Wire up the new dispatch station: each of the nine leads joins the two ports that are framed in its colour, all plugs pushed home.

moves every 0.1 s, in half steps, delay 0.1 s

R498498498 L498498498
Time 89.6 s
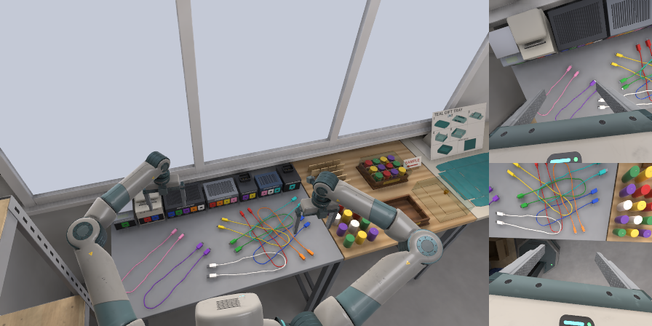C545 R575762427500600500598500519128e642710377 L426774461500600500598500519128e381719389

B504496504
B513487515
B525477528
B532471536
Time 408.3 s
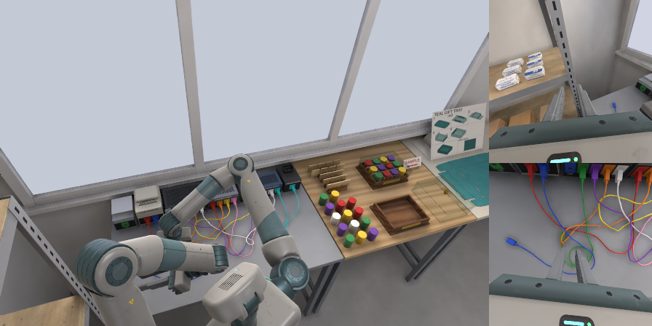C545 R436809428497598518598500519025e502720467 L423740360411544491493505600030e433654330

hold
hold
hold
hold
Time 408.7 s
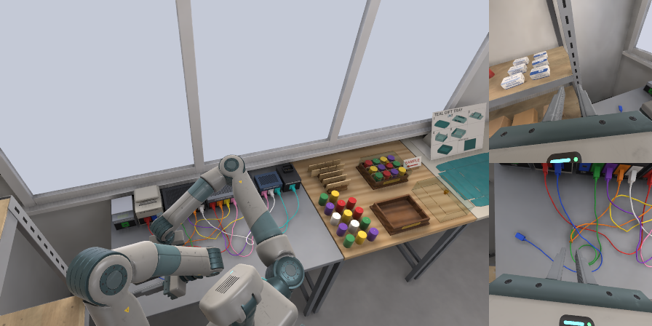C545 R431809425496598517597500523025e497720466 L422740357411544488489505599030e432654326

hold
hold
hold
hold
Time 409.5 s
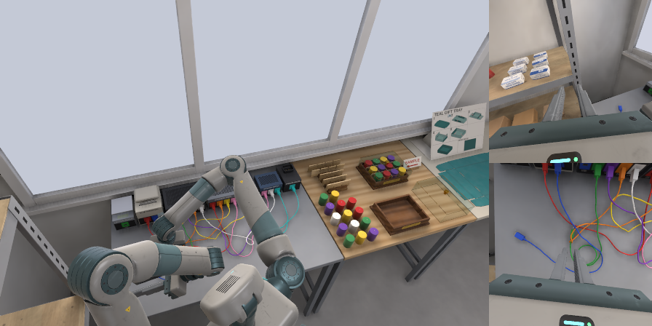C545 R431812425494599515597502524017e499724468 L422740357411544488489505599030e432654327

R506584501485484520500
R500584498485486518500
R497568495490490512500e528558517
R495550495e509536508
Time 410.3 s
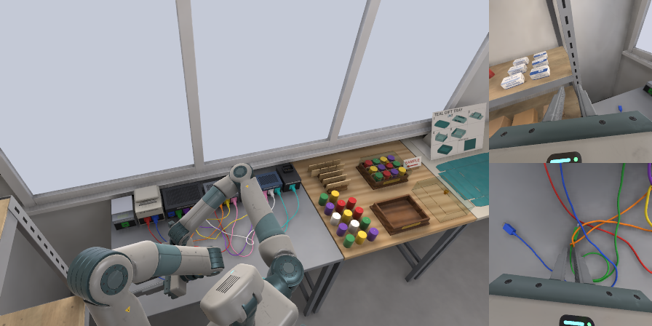C545 R431833426480598504593517533017e507740473 L421740357411544488489505599030e431654326

hold
R500498498500500500483
hold
hold
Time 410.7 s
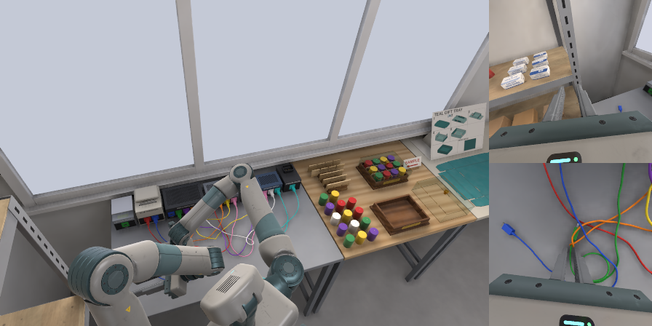C545 R431833426480598504593517533012e507740473 L422740357411544488489506599030e432654326

hold
hold
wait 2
R500490498500496498500
R500484498501490494500
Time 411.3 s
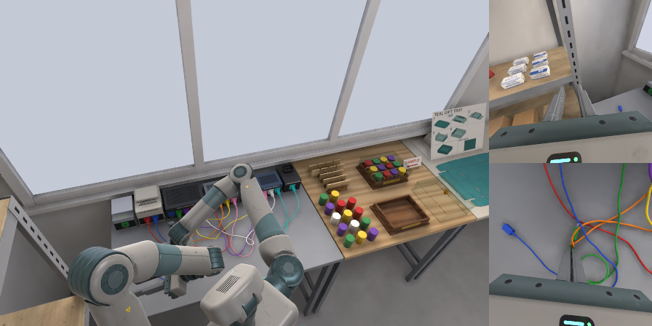C545 R431833426480598504593517533003e507740473 L422740357411544488489506599030e432654326

R500480498501472482500
R500482498503456470500
R498484498506444463500
R498484500511438459500
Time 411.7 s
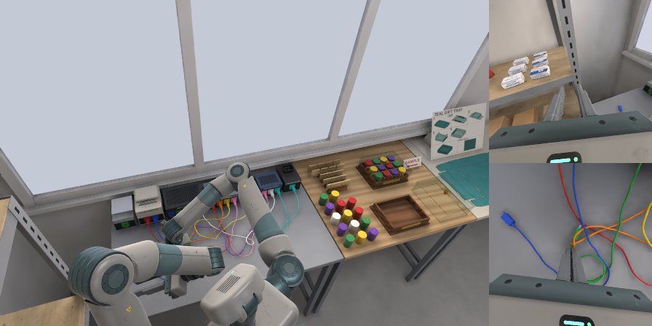C545 R431830426495600503584503555003e500735470 L422740357411544488489506599030e431654326

R499484504515436460500
R499484506519438461500
R501486508522438463500e412476445
R500488510526440464500e415476441
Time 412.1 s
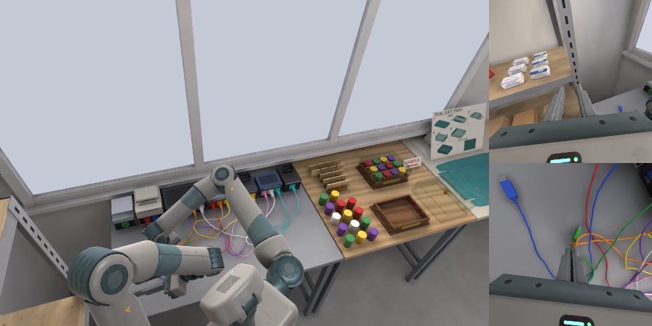C545 R431827427517597516554478581003e485731462 L422740357411544488489506599030e432654326

R500492514530440468500e421478440
R498496514533442471500
R498496514536442476500
R498498514540444480500
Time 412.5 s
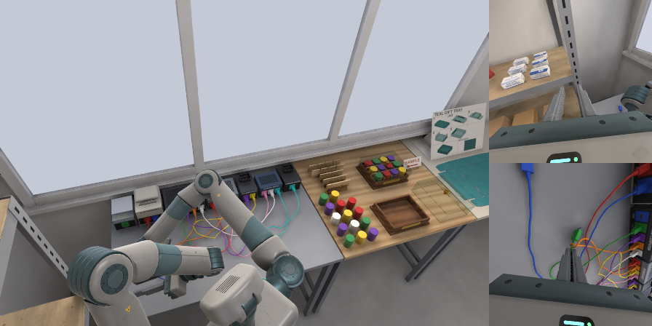C545 R431827430524589539520457588003e474728453 L421740357411544488489506599030e432654327

R500500514541444487500
R500502512540446490500
R500506510539448494500
R499508506537452498500
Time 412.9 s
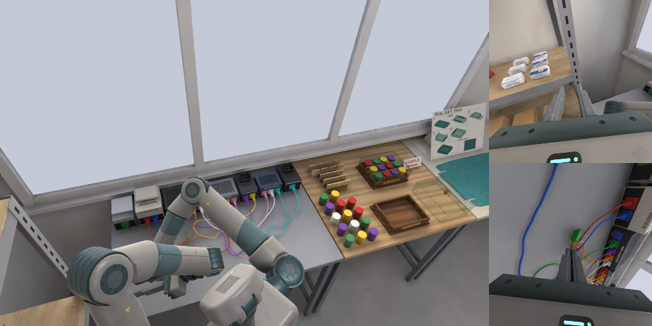C545 R431827433509572569483433572003e462726440 L421740357411544488489505599030e432654327

R500512502528464501500
R500512500518478501500
hold
hold
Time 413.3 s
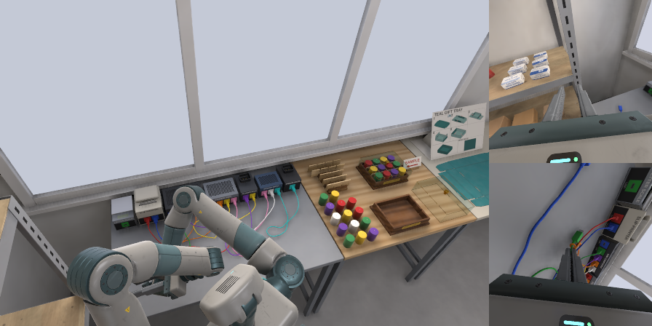C545 R430829433497562579472424558003e457728435 L421740357411544488489505599030e432654327

hold
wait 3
R502498500
hold
hold
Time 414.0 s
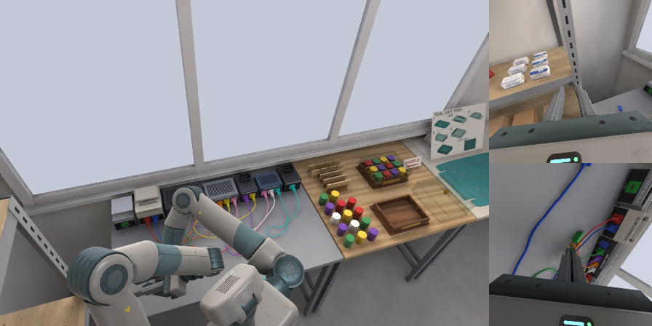C545 R430830433496561579472424558003e457728435 L421740357411544488489505599030e432654327

hold
R502498498500500502510
hold
hold
hold
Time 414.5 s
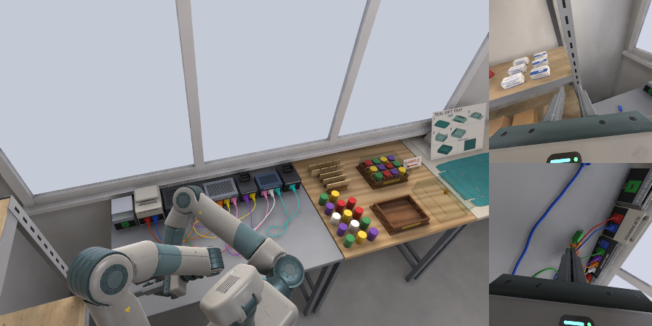C545 R430829433496562579472424558003e457728435 L421740357411544488489505599030e432654327

hold
hold
hold
hold
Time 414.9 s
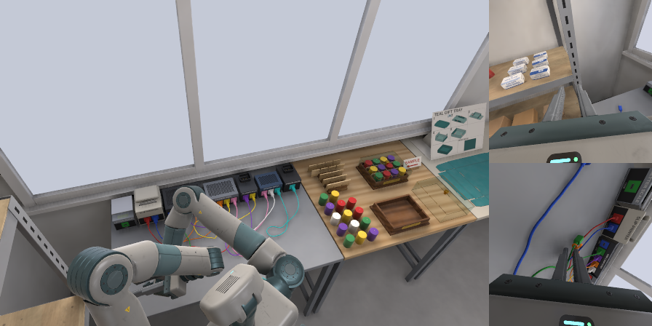C545 R430829433496562579472424558013e457728435 L421740357411544488489505599030e432654327

R501498494
R502496486
R502488476492506499515
R503480470478516498500
R500468476461528502500
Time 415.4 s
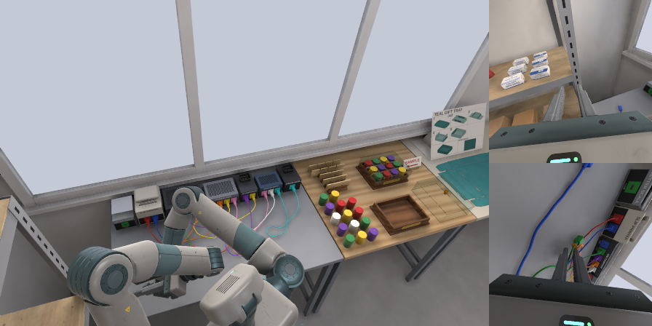C545 R431829431497563578472424559021e457728435 L421740357411544488489505599030e432654327

R500460488450538506500
R493458503445544513500
R484464513444546521500
R472476520445548527500
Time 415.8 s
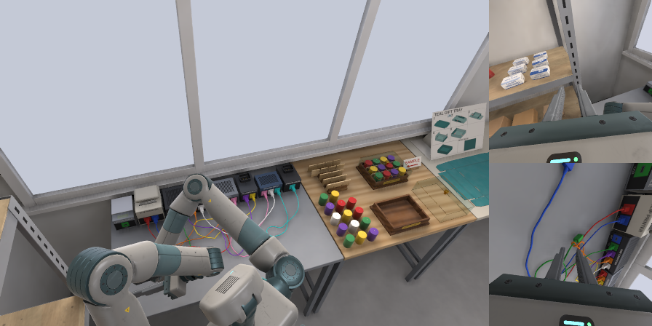C545 R430822429510584553493447585028e473721450 L421740357411544488490505599030e432654327

R464488524448552534500
R461496526453554539500
R464498524459554542500
R468500521467546537500
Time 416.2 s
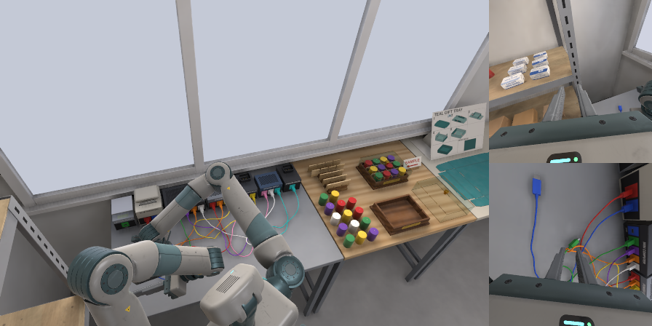C545 R424820433505597524526476593028e487725462 L421740357411544488490505599030e432654327

R477498514477534531500
R485498508487520520500e536514518
R494498501494510509500
hold
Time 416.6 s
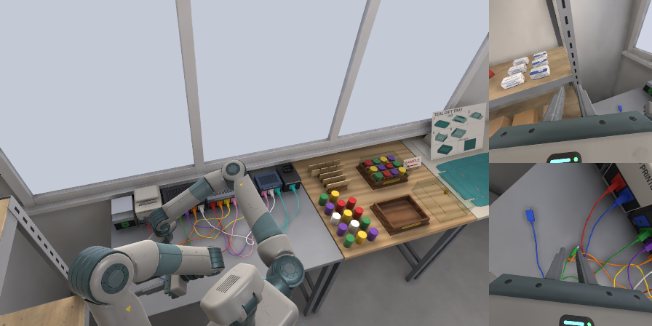C545 R419820436488599507551500586028e499730469 L422740357411544488489506599030e432654326

hold
R500498498
hold
R502498500498502498493
R502500500495506493500
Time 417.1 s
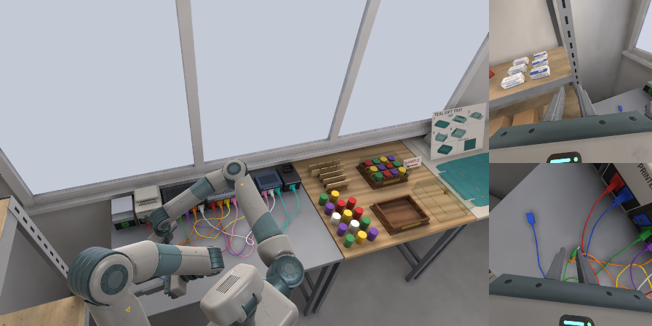C545 R419820436488599507552500586028e499730469 L422740357411544488489506599030e432654326

R505504505487514484500
R508508512474522473500
R512512516465528466500
R512512516459530465500
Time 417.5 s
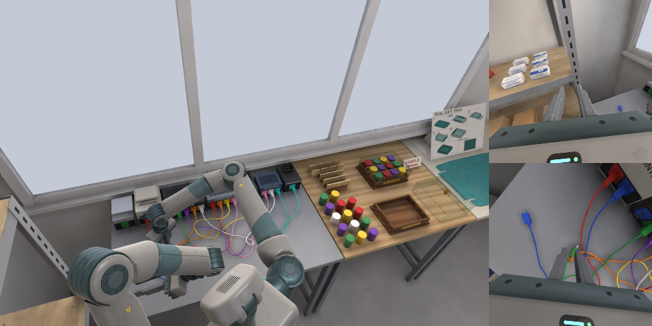C545 R420821438498600499558502581021e498732469 L422740357411544488489505599030e432654326

R510510512463526469500
R507506509471520479500
R506502503482512489500
hold
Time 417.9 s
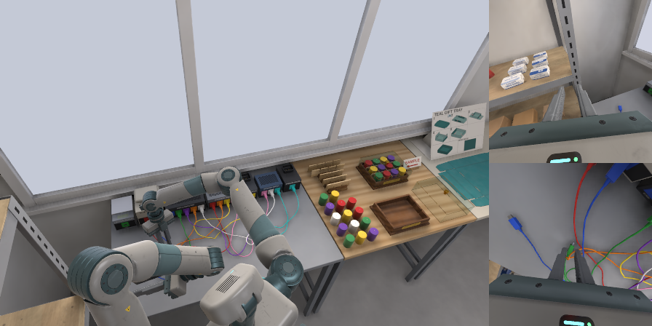C545 R422823441515596475572507569021e494740468 L421740357411544488489506599030e432654326

hold
hold
hold
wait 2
R500498498500500498500
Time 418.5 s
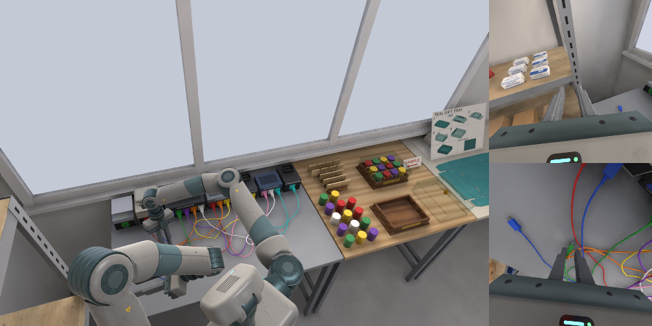C545 R422823441516594471574508567021e494741468 L422740357411544488489506599030e432654326

R498498498
hold
hold
hold
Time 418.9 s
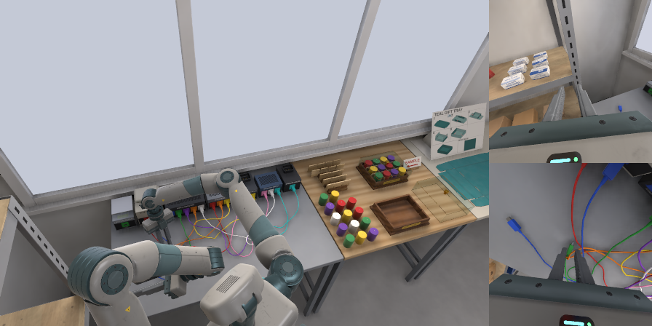C545 R422823441517594471574507567021e493741468 L422740357411544488489506599030e432654326

R498500500
R495504505
R490510511500498502500
R486518514
R491526507500496502500
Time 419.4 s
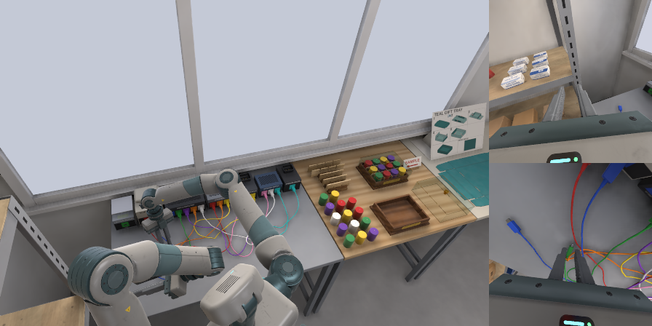C545 R420825442517594471573508568021e492743467 L422740357411544488489506599030e432654326

R498532498500496502500
R504530490
R506524489502498502500
R508514487500498502500
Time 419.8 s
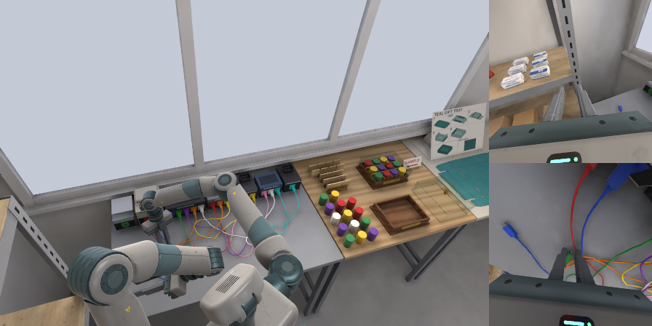C545 R420830443517594471572509569021e491746467 L422740357411544488489506599030e432654326

R510504488e502500502
R510500489500498500500
hold
R503500494
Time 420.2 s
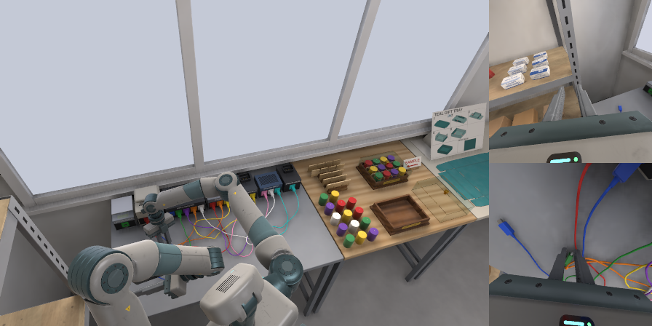C545 R421832441516594471571509570021e492746467 L422740357411544488489505599030e432653327

hold
hold
hold
R503500494521496508496
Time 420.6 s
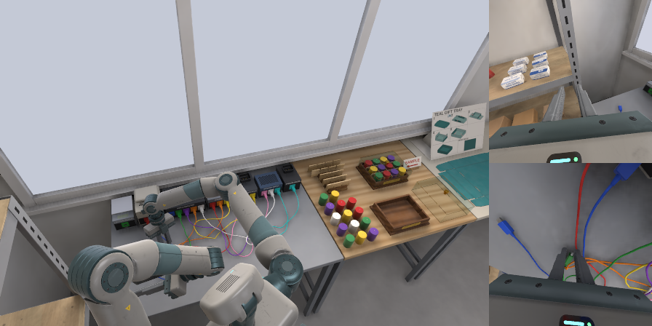C545 R421832441516594471571509570021e492746467 L422740357411544488489506599030e432653327

R505504495536494512500
R503502492535494512500
R503500494517498505483
hold
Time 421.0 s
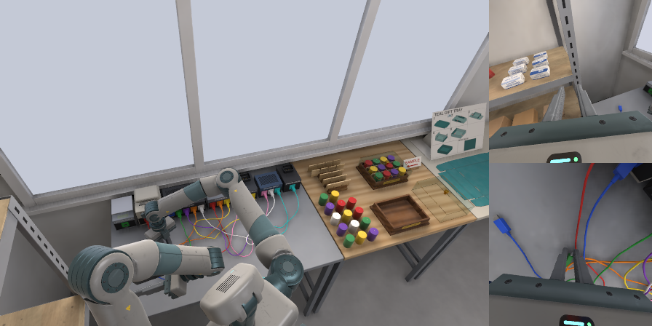C545 R422833440511599490568500573011e493741468 L422740357411544488489505599030e432653327

hold
hold
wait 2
R497492495
R493484495502498498500
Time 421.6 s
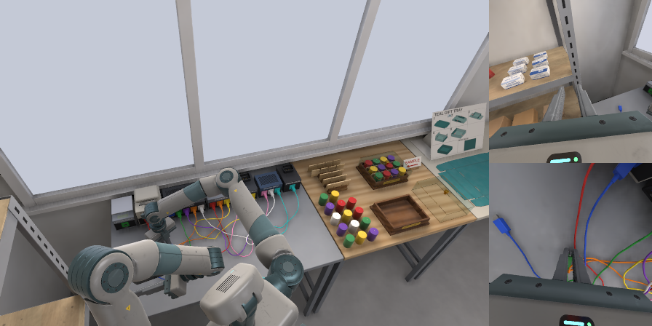C545 R422833440511599489568500573011e493741468 L422740357411544488489506599030e432653327

R481476493511490494500
R469472491524480490500
R455478490535470488500
R447484491543462485500
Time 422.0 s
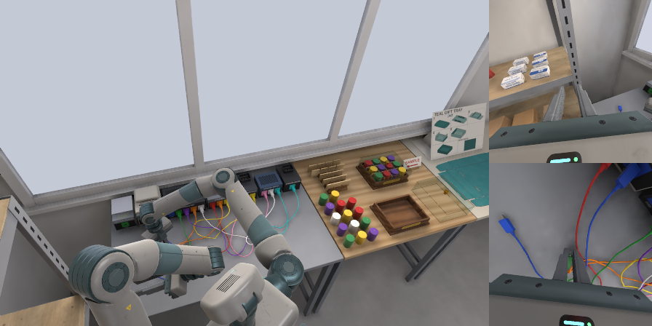C545 R419830439514599496564494576011e487738464 L422740357411544488489506599030e432653327

R440492492547458486500e391470411
R440494492549456488500e398478408
R440494492550456492500e410484410
R442494492549454496500e423490416
